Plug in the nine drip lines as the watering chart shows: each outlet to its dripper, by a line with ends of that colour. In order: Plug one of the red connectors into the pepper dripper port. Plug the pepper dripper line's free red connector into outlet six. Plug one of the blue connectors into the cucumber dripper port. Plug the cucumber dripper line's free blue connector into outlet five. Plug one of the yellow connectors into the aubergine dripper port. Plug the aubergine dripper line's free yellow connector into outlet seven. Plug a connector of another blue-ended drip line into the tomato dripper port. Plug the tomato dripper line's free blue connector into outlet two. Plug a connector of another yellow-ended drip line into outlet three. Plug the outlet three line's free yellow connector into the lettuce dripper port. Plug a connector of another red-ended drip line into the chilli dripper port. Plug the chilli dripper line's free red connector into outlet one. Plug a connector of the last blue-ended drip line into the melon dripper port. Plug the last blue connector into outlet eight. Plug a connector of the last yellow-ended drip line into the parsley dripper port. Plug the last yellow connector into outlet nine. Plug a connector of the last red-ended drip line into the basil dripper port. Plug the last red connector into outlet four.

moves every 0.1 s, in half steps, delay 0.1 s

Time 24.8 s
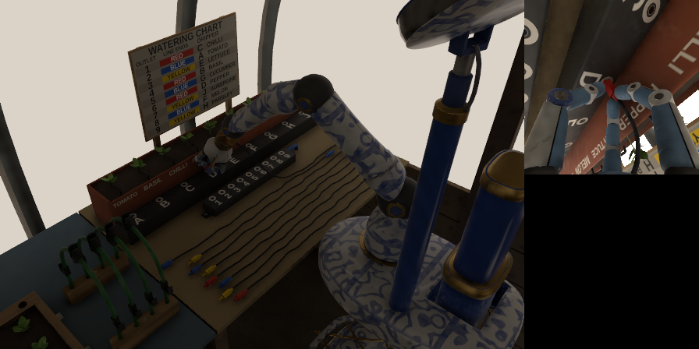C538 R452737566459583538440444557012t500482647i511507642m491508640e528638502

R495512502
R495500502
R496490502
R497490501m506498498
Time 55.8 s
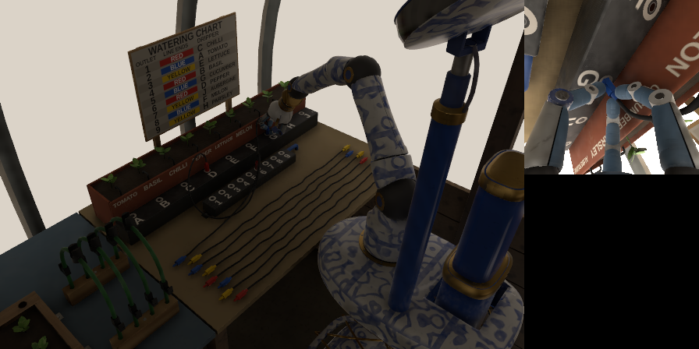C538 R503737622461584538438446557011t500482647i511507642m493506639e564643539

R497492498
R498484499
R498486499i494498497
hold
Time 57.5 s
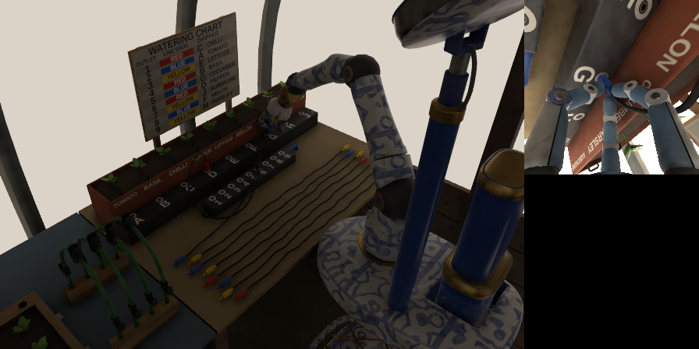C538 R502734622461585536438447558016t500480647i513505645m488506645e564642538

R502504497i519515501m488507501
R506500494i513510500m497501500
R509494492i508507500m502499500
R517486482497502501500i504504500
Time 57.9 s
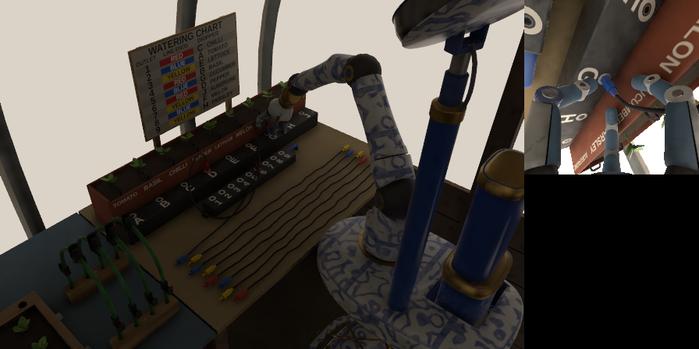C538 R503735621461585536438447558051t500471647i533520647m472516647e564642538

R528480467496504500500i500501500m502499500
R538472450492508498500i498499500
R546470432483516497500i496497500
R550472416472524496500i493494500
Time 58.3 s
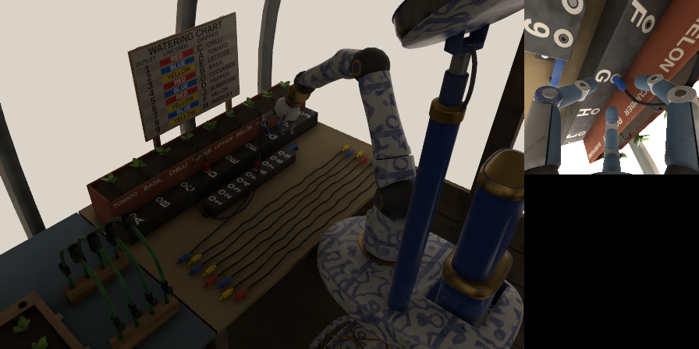C538 R510730612464587534441450563051t500470647i534522647m474515647e568635532

R551476402466530495500i494494500
R547478393463534493500i495495500
R539480391458536492500
R519488394456536493500
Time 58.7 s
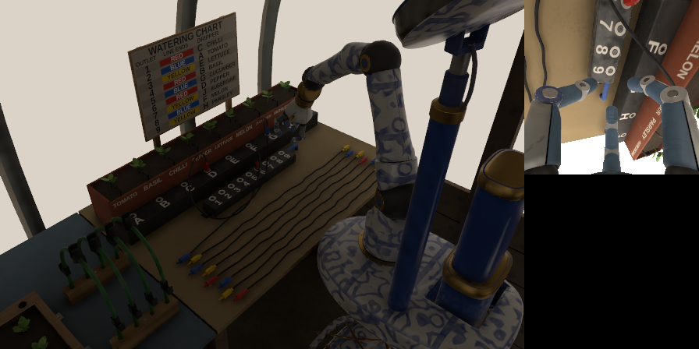C538 R521725590473594519457470585045t500470647i527516647m474515647e570624518

R492496397457536494500
R462504400459534495500
R436510406458532497500
R421516409460530498500
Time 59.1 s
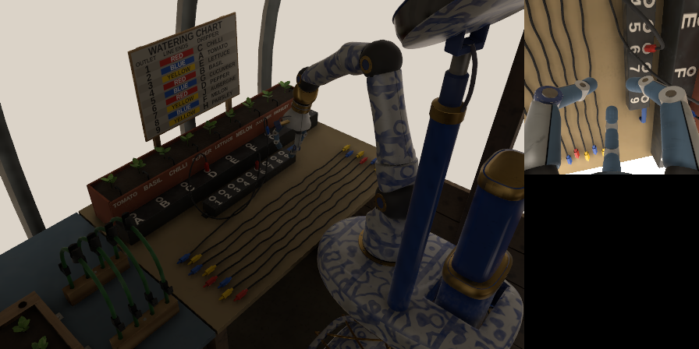C538 R517724567478598496481500598044t500470647i526515647m474515647e568621510

R416518409463528497500
R414518408465526496500
R413518407467524497500
R413518407469524498500
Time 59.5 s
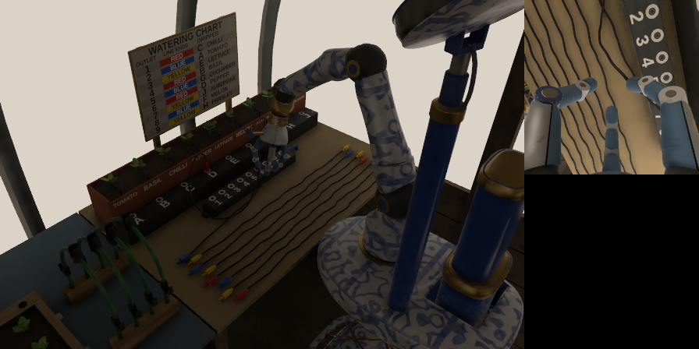C538 R498728546478594474503527596044t500470647i526515647m474515647e560624512

R414518408471524498500
R414518408473522494500
R413518409474522492500
R413516409474524492500
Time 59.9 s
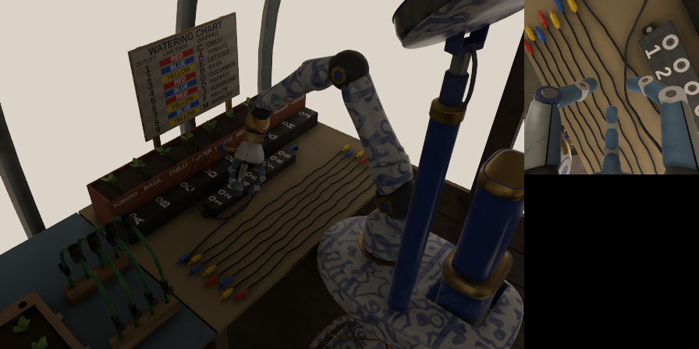C538 R479732525476588459521546586044t500470647i526515647m474515647e550628513

R414516408475526491500
R414520408478528490500
R416522409478528490500
R422526414480526491500
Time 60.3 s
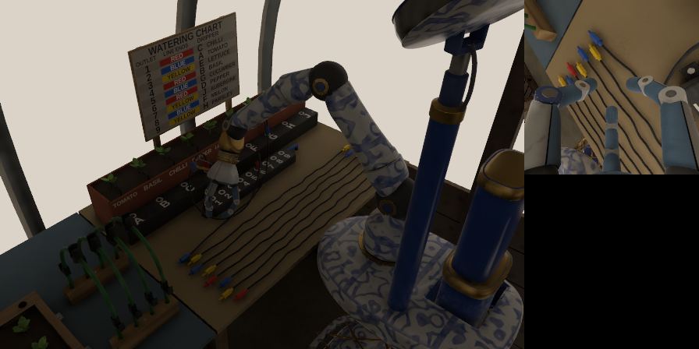C538 R460736504474582449541557571044t500470647i526515647m474515647e538634512

R429532423483524490500
R438536435487520490500
R451538449492516493500
R465534464496512495500
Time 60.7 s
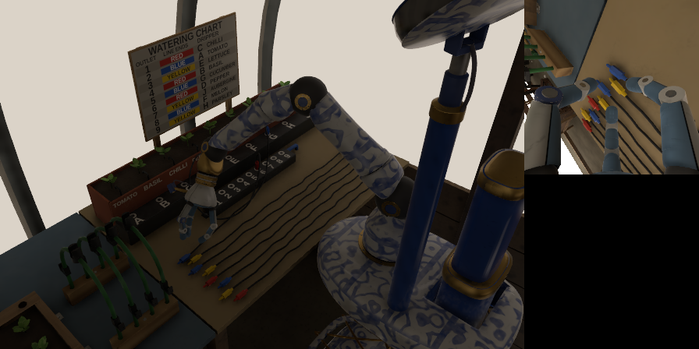C538 R446743488472578444557560556044t500470647i526515647m474515647e527643509

R479524477497506498500
R489514487498504499500
hold
R500502500
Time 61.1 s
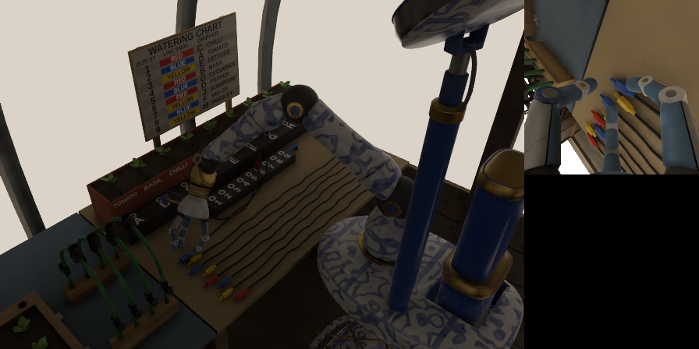C538 R441747483471577444561560552044t500470647i526515647m474515647e522647507

hold
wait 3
R499500502
R499502502
hold
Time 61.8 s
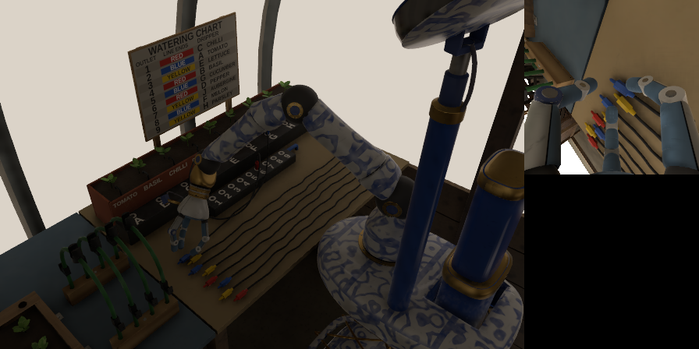C538 R441747483471577444561560552044t500470647i526515647m474515647e521647507

hold
hold
R501506498500494500500t500506500i495497500m505497500
R501514494500486500500
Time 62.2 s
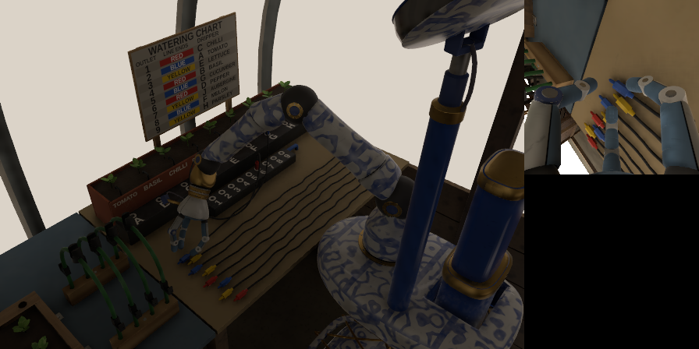C538 R441748483471577444560560552043t500470647i526515647m474515647e521648508

R501522494500486500500t500506500i495497500m505497500
R500524496500492500500t500506500i495497500m505497500
R501520498500496500500t500506500i495497500m505497500
R501514498t500506500i495497500m505498500
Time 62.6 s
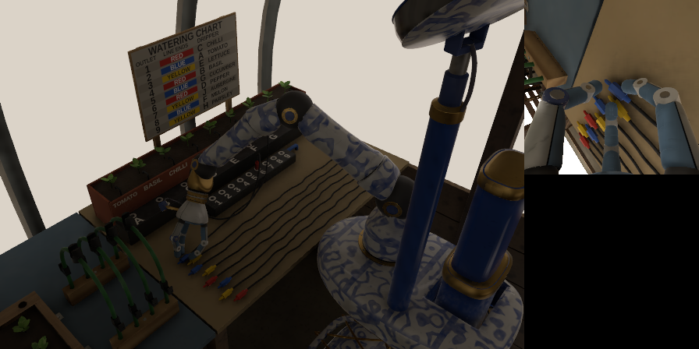C538 R442752482476577441556560557027t500479647i520511647m482509646e519652508

R500510500t500506500i495497500m504500501
Rt500506500i495497500m504499501
Rt500506500i495497500m504498501
Rt500506500i494497500m505498500
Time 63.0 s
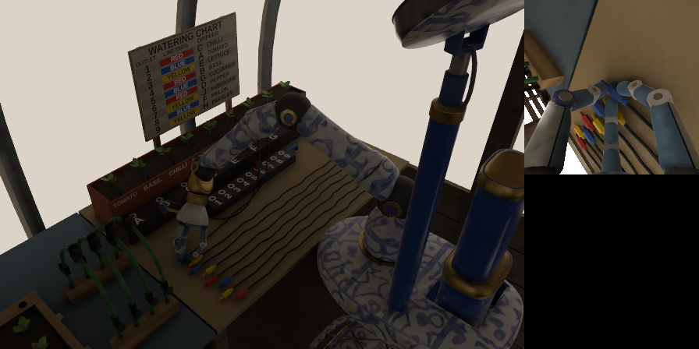C538 R442754482477578441556560557015t500486647i515508647m486507647e518653509

Rt500506499i499500499m501500499
Rt500506500
Rt500504498i492496496m508496496
Rt500505496i487493494m513494494
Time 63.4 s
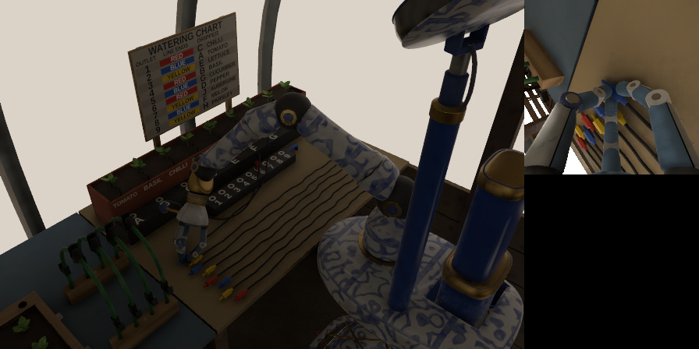C538 R442754482476577441555560557010t500492647i514507647m486507647e518653509

R500500500t500504497i489495496m511495496
Rt500503498
Rt500503498i490497495m510497495
Rt500504498i489496495m511496495
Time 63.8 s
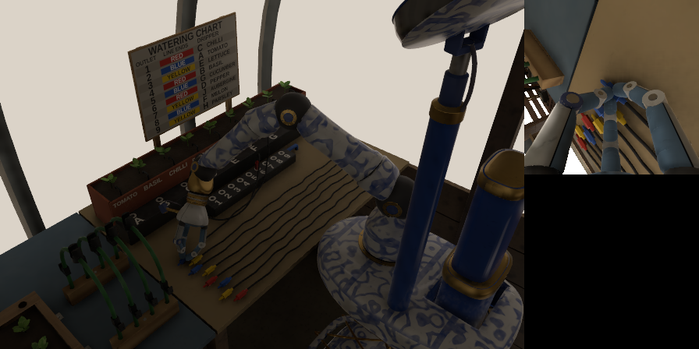C538 R442754482476578441556560557003t500494645i511504647m489504647e518653509

Rt500505498i488495494m512495494
R500492500t500506497i487495493m513495493
R502480501i486495492m514495492
R508466509508496502500t500507496i485494491m515494491
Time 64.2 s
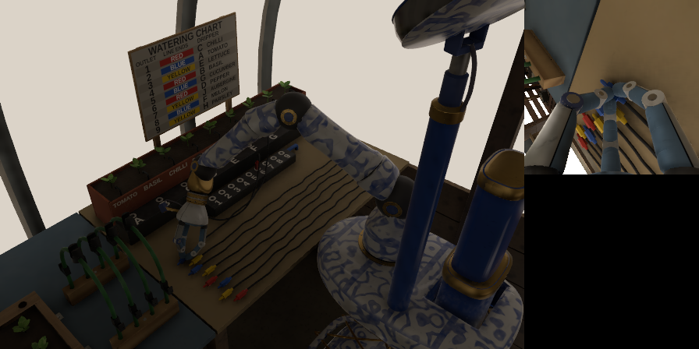C538 R442753482476578441556560557002t500495645i511504647m489503647e518653509

R515452522519494504500t500508495i484493490m516493490
R525436537531488506500i483493490m517493490
R533426551542484510500t500509495i482492489m518492489
R542426563552480513500t500509494i481492488m519492488
